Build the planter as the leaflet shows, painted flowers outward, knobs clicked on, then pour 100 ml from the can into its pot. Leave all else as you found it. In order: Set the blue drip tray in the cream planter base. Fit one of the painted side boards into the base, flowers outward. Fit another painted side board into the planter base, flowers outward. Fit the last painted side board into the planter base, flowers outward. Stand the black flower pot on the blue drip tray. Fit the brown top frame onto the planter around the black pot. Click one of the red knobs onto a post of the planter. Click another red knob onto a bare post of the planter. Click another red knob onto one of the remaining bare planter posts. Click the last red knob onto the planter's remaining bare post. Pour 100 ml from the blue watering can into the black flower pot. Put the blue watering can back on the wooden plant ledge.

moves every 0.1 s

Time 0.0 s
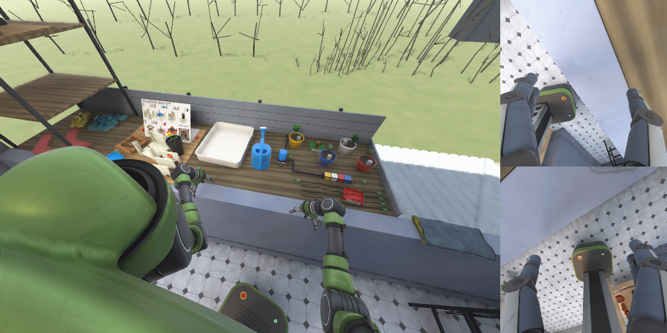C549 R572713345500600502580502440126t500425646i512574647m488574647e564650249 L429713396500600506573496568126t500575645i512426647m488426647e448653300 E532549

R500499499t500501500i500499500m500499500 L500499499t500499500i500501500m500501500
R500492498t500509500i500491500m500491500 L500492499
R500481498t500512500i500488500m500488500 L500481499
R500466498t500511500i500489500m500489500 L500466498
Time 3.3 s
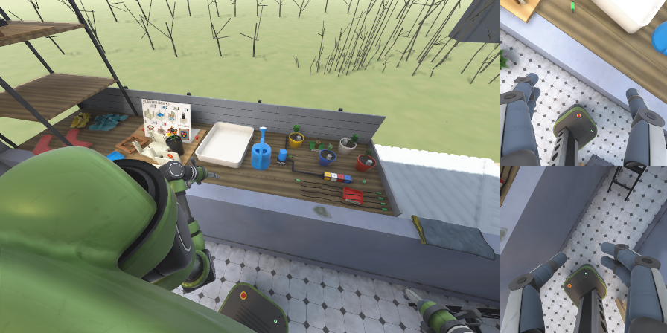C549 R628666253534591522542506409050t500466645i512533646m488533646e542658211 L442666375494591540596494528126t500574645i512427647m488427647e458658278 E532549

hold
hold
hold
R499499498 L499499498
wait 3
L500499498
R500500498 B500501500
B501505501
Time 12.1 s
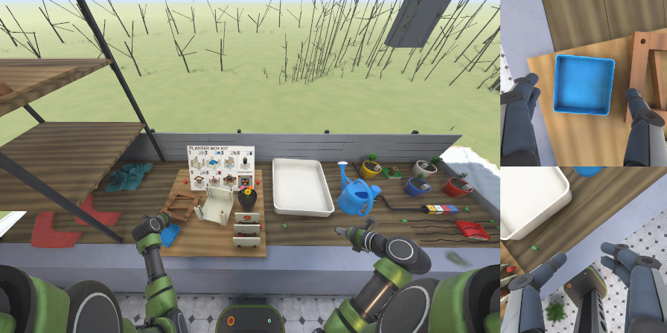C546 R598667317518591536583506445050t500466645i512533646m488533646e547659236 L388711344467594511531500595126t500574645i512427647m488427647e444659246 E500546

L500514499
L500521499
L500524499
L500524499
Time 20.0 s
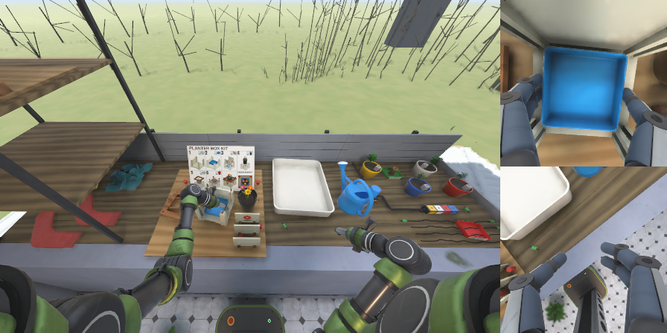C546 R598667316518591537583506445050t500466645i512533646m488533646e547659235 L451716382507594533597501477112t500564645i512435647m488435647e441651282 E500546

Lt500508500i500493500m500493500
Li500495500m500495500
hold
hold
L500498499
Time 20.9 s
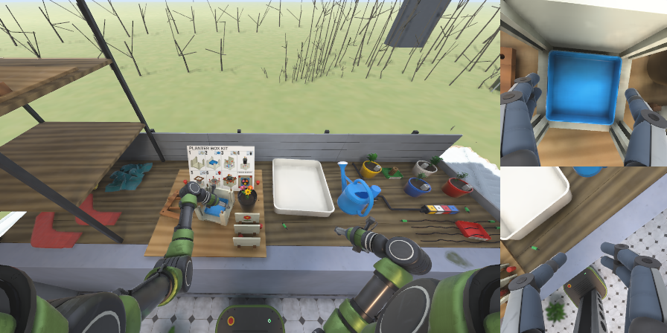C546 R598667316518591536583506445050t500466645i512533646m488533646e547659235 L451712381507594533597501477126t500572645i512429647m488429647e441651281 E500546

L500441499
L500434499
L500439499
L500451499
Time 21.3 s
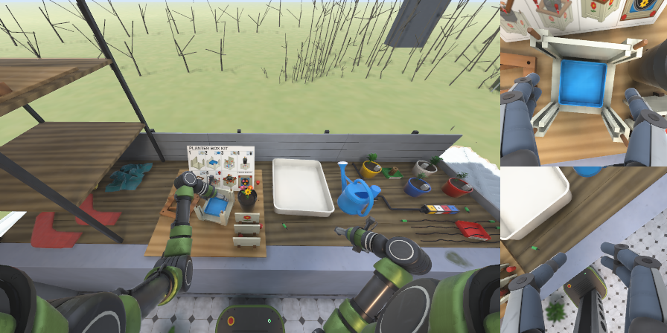C546 R598667316518591537583506445050t500466645i512533646m488533646e547659235 L451691382507594533597501477126t500572645i512429647m488429647e441651282 E500546

L500469498
hold
hold
hold
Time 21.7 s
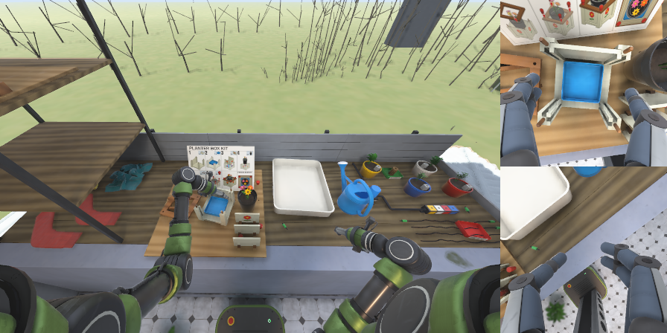C546 R598667316518591536583506445050t500466645i512533646m488533646e547659235 L451686381507594533597501477126t500572645i512429647m488429647e441651283 E500546

hold
hold
L503498496506506503500t500491500i500508500m500508500
L507496493513514506500t500487500i500512500m500512500
L512494487523524512500t500488500i500512500m500512500
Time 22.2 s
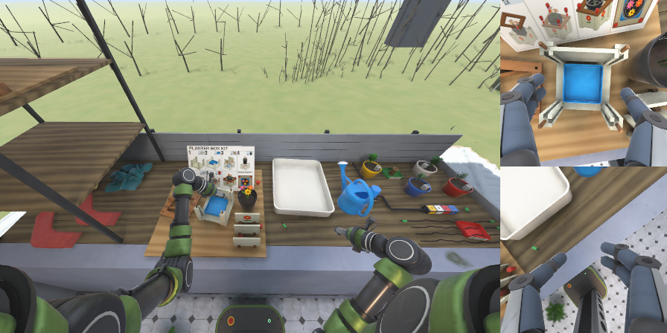C546 R598667316518591536583506445050t500466645i512533646m488533646e547658235 L452685381506593537596505473113t500565646i512435647m488435647e441651281 E500546

L517492483530531517500t500488500i500511500m500511500
L520490480534537522500t500488500i500511500m500511500
L522490479535540525500t500488500i500511500m500511500
L522490479533542526500t500488500i500511500m500511500
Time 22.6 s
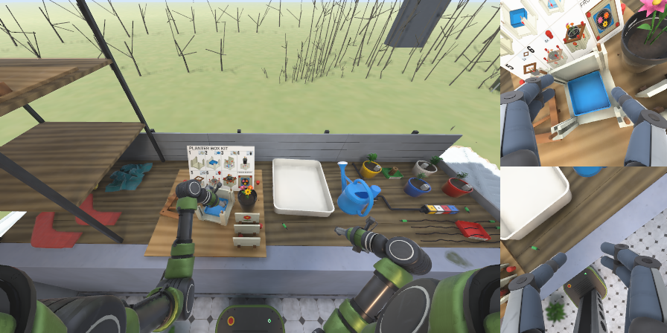C546 R598667316518591537583506445050t500466645i512533646m488533646e547659236 L458682376508574567573541445082t500549645i512450647m488450647e444656267 E500546

L521491480531542527500t500488500i500511500m500511500
L521493481527542527500t500488500i500512500m500512500
L521496481524542527500t500488500i500512500m500512500
L521498481521542528500t500488500i500512500m500512500
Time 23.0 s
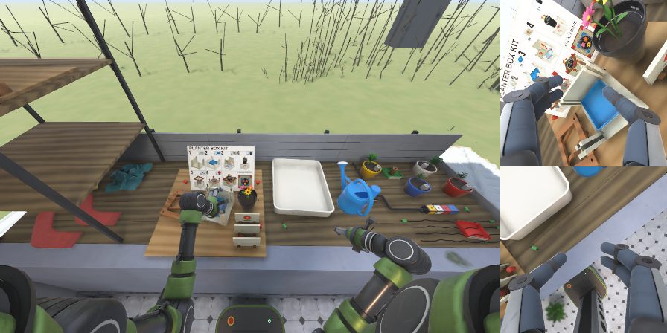C546 R598667316518591536583506445050t500466645i512533646m488533646e547659236 L465680371522557579529574439055t500535646i512463647m488463647e446659255 E500546

L520499481519541528500t500488500i500512500m500512500
L520499482517541528500t500488500i500512500m500512500
L519500483516541528500t500493500i500513500m500513500
L519500483514541528500t500495500i500506500m500506500
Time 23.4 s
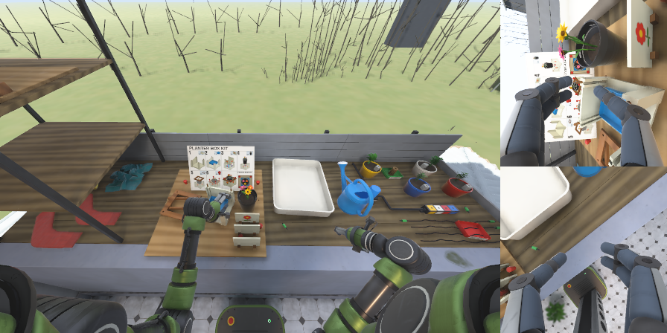C546 R598667316518591537583506445050t500466645i512533646m488533646e547659236 L472680366541551575480586452029t500523646i512477647m488477647e446659250 E500546

L519500484513541528500t500496500i500506500m500506500
L519499484512542529500t500494499i500504499m500504499
L519499485512542529500t500498500i500502500m500502500
L519498485511543530500i500501500m500501500
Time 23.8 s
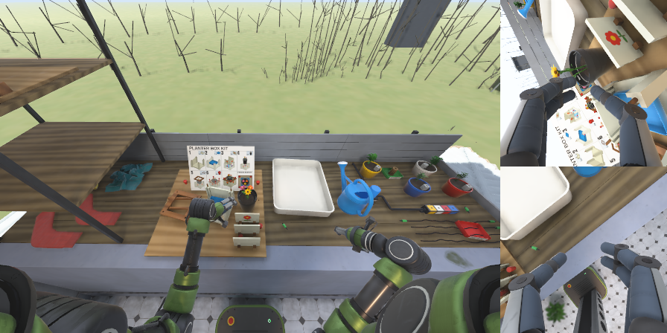C546 R598667316518591536583506445050t500466645i512533646m488533646e547659236 L478680361555557561439577482021t500519645i512481647m488481647e446659248 E500546

L519499485510543531500
L520500485509544532500
L519502486508545533500
L518506487506545535500
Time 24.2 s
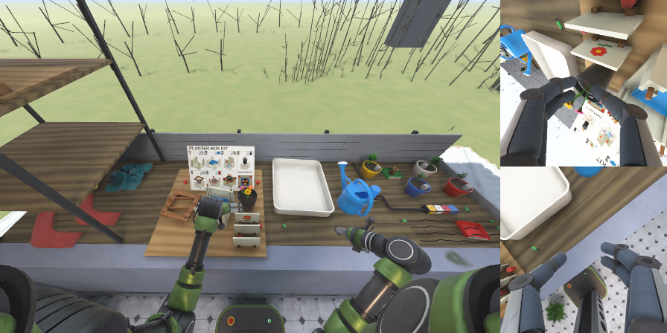C546 R598667316518591537583506445050t500466645i512533646m488533646e547659236 L484680356557572540418552523022t500520645i512481647m488481647e447659250 E500546

L517511488504546536500
L517514489502546538500
L517516489500547538500
L517516489499547539500
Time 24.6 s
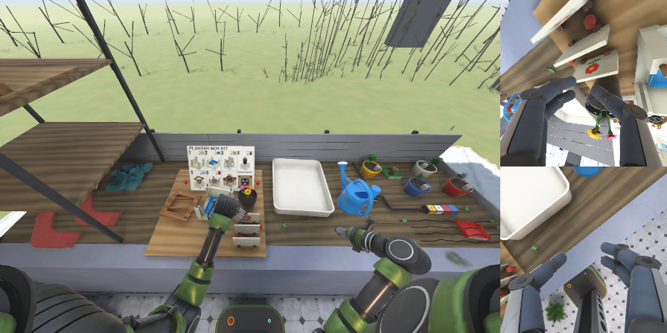C546 R598667316518591536583506445050t500466645i512533646m488533646e547659236 L489685352538591517426519564022t500520645i512481647m488481647e450659255 E500546

L517516489497547540500
L517516489496547541500
L517516489494547542500
L516517489493544541500
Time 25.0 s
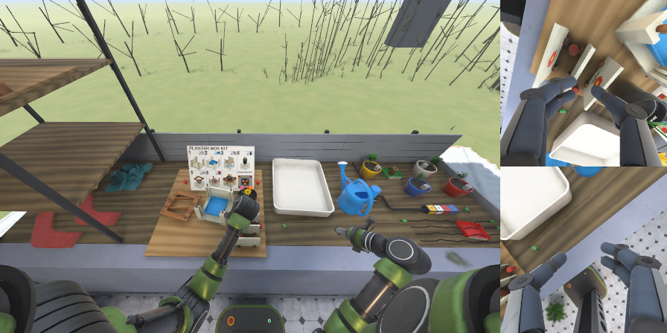C546 R598667316518591536583506445050t500466645i512533646m488533646e547659236 L493690349505600504458499591022t500520645i512481647m488481647e455657260 E500546

L515518490492541538500
L512520492493532530500
L508521494494523521500
L504515496496513512500
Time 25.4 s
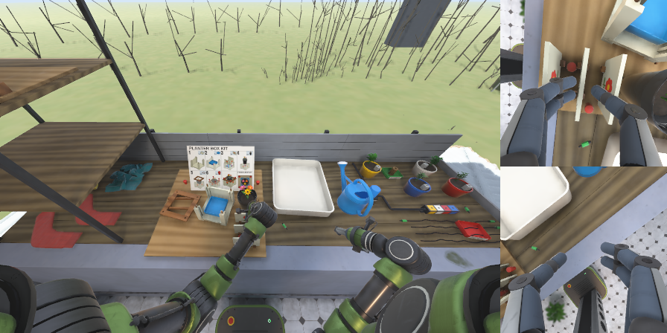C546 R598667316518591536583506445050t500466645i512533646m488533646e546659236 L497697347468595501498499600022t500520645i512481647m488481647e460656262 E500546

L501509497
hold
hold
hold
L499508499
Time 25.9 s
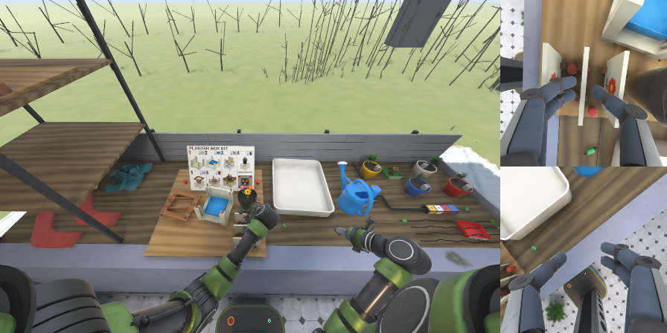C546 R598667316518591536583506445050t500466645i512533646m488533646e546659236 L497698346465594500501500600022t500520645i512481647m488481647e461656263 E500546

L499516499
L499523499
L499523499
L499517499
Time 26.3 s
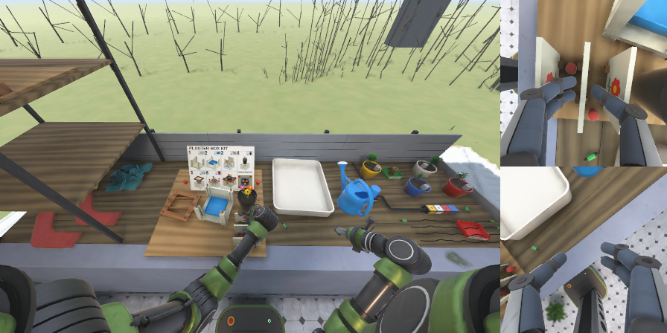C546 R598667316518591536583506445050t500466645i512533646m488533646e546659236 L497704347465594500501500600022t500520645i512481647m488481647e461656262 E500546

hold
hold
hold
hold
Lt500496500i500505500m500505500
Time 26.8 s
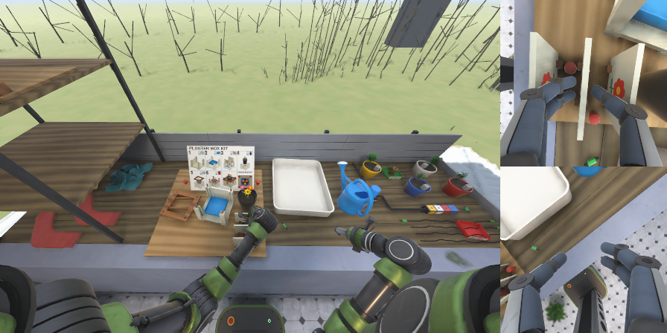C546 R598667316518591537583506445050t500466645i512533646m488533646e546659236 L497706347465594500501500600022t500520645i512481647m488481647e461656262 E500546

Lt500495500
Lt500495500i500506500m500506500
Lt500495500i500506500m500506500
Lt500495500i500506500m500506500
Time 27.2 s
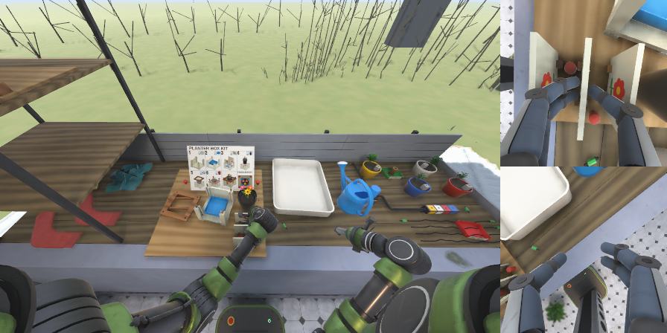C546 R598667316518591536583506445050t500466645i512533646m488533646e546659236 L497706347466594500501500600011t500515645i512487647m488487647e461656262 E500546

Lt500495500i500506500m500506500
Lt500495500i500506500m500506500
Lt500496498i500503498m500503498
Lt500489495i500508496m500508496
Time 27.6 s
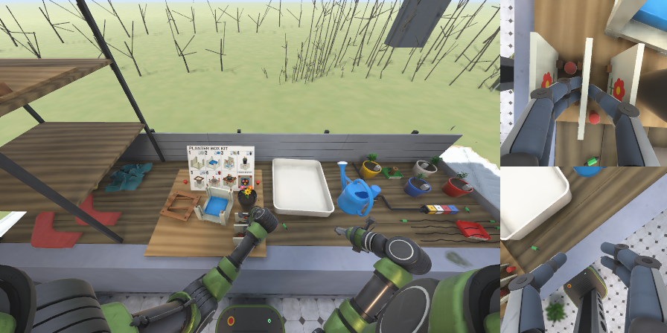C546 R598667316518591537583506445050t500466645i512533646m488533646e546659236 L497706347466594500501500600005t500512646i512490648m488490648e461656262 E500546

Lt500482490i500513493m500513493
Lt500482490i500515493m500515493
Lt500482491i500515493m500515493
hold
hold
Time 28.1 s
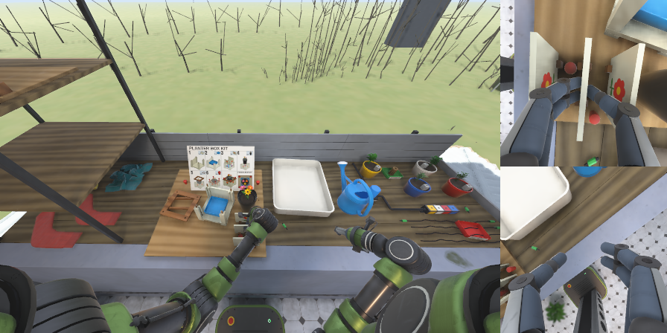C546 R598667316518591537583506445050t500466645i512533646m488533646e546659236 L497707346466594500501500600002t500510645i512491647m488491646e461656262 E500546

L499487499
L499475499501499499500
L498461500502495495500
L497455501504490489500
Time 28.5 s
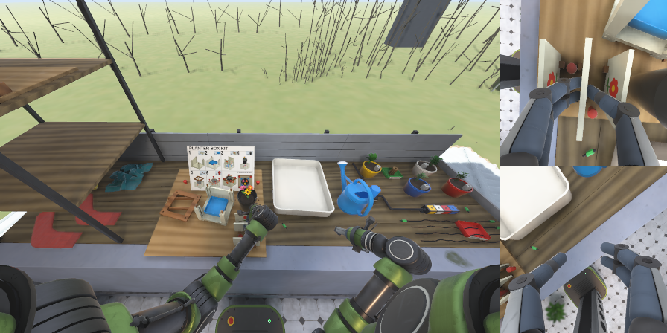C546 R598667316518591536583506445050t500466645i512533646m488533646e546659236 L497699347468595501499499600002t500510645i512491647m488491647e461656262 E500546

L494459502507482480500
L493467502508475473500
L491474502508469469500
L491477503507467467500
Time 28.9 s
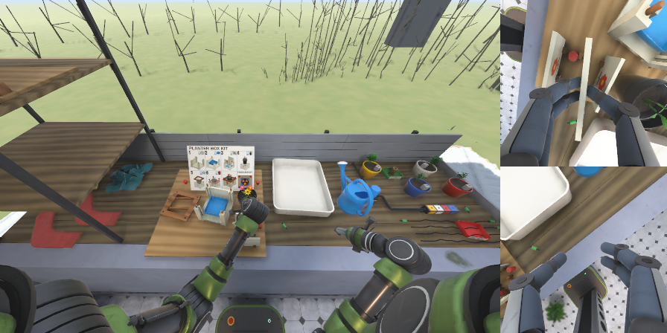C546 R598667316518591537583506445050t500466645i512533646m488533646e546659236 L496689348494600504472495596002t500510645i512491647m488491647e457657260 E500546

L491478503506466466500
L492478503505465466500
L492478503504465466500
L492478503503465466500
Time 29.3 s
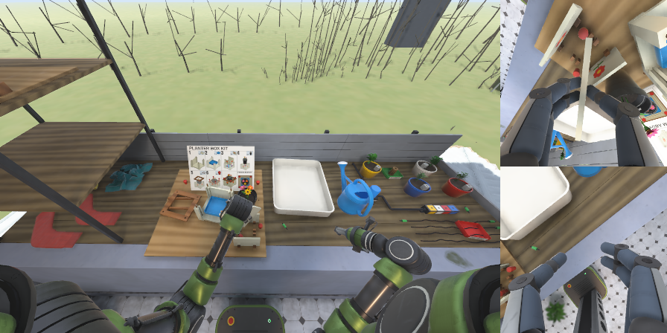C546 R598667316518591537583506445050t500466645i512533646m488533646e547659236 L494683349528595513439507579002t500510645i512491647m488491647e452658257 E500546

L492478503502465467500
L492478502501465467500
L492478502500465468500
L493477502499466468500
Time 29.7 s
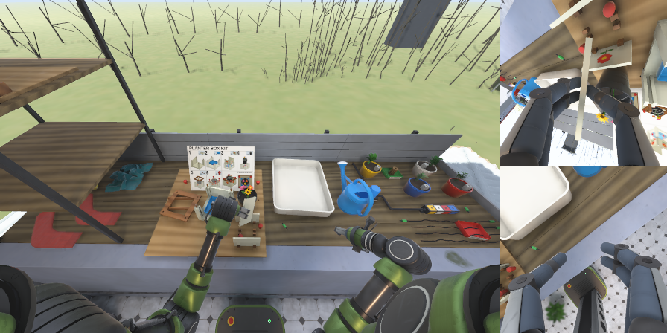C546 R598667316518591537583506445050t500466645i512533646m488533646e547659236 L493676351551581529421531552002t500510645i512491647m488491647e449659252 E500546

L493478502498467469500
L493477503497467469500
L494478503496468469500
L494478503495468470500
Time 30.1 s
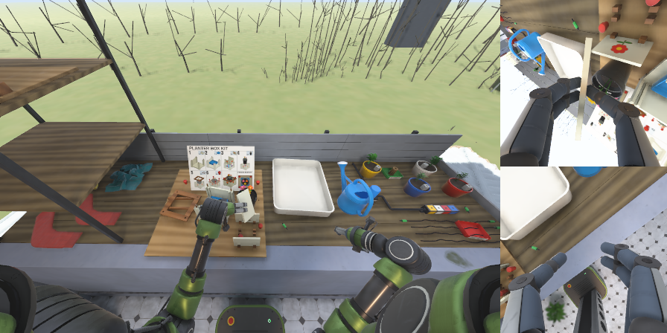C546 R598667316518591537583506445050t500466645i512533646m488533646e547659236 L491668352562563547423559523002t500510645i512491647m488491647e447659248 E500546

L494478503495469470500
L494478502494470471500
L495477502493471471500
L495478503492472472500
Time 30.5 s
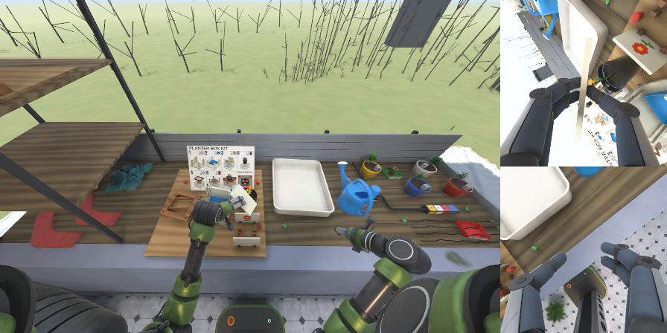C546 R598667316518591537583506445050t500466645i512533646m488533646e547659236 L490661354561547564442581496002t500510645i512491647m488491647e446659244 E500546

L495479503491473472500
L494481504491473473500
L493484506490473474500
L491487508489473475500
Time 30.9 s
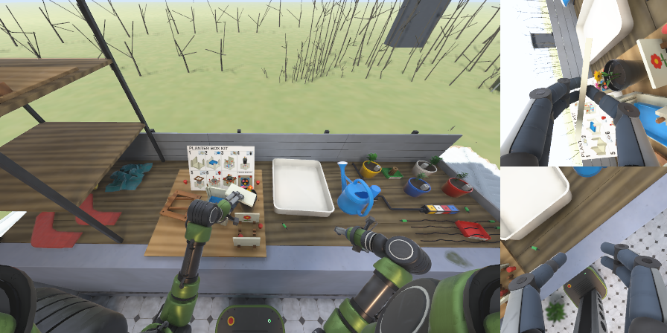C546 R598667317518591536583506445050t500466645i512533646m488533646e547659236 L488656355554538575468592476002t500510645i512491647m488491647e445659244 E500546

L490490510487474475500
L488494512486474476500
L487497513485474476500
L486498515484473477500
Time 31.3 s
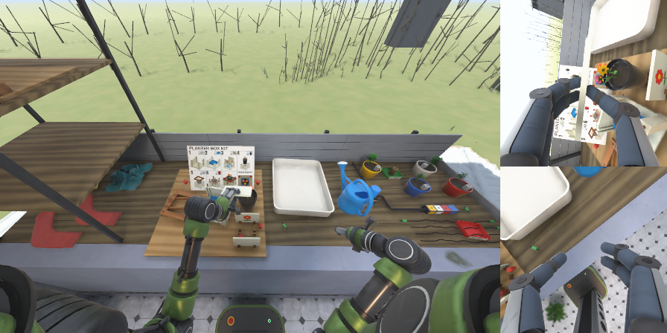C546 R598667317518591537583506445050t500466645i512533646m488533646e547659236 L485654360541537583502591459002t500510645i512491647m488491646e446659247 E500546

L485498515484473477500
L484499516483473477500t500484493i500516493m500516493
L484500516481473477500
L485502516479472477500
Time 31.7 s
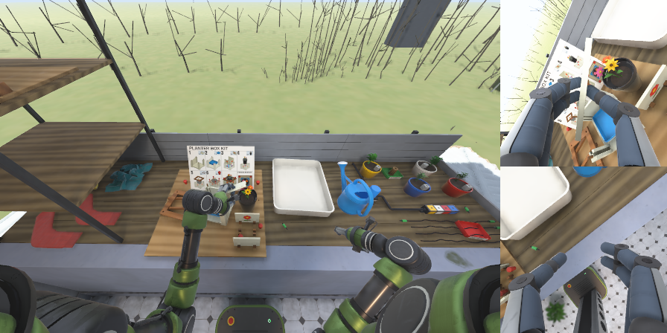C546 R598667316518591537583506445050t500466645i512533646m488533646e547659236 L479654366524546585541575448002t500510645i512491647m488491647e447659252 E500546

L486505516477472478500
L486509515475472478500
L487512515473472479500
L487514515470471479500
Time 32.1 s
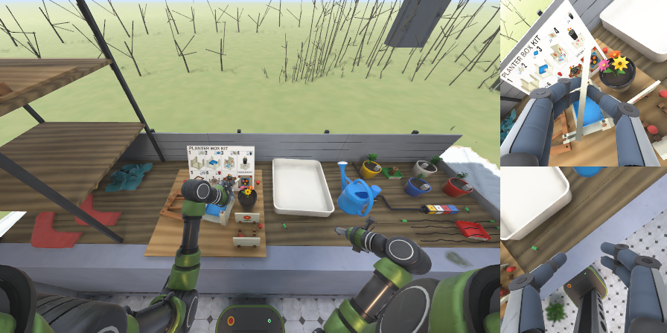C546 R598667316518591537583506445050t500466645i512533646m488533646e547659236 L475657370514561578568551448002t500510645i512491647m488491647e447658262 E500546

L487515515468471480500
L486516515466471481500
L487516514466473483500
L488516513468475485500
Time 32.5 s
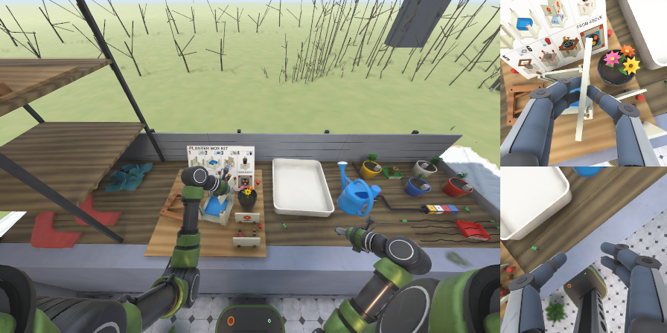C546 R598667316518591537583506445050t500466645i512533646m488533646e547659235 L471663375508585552591515462002t500510645i512491647m488491647e447654275 E500546

L491517510474480489500
L493517507481485493500
L496513503489491496500
hold
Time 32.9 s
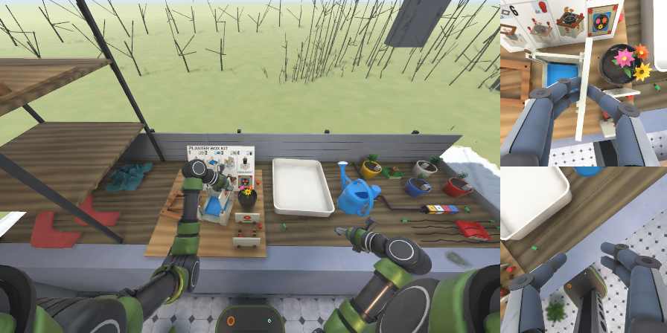C546 R598667316518591536583506445050t500466645i512533646m488533646e547658235 L469668377508593535597500476002t500510645i512491647m488491647e446651282 E500546

hold
hold
hold
hold
L500500499500499503500
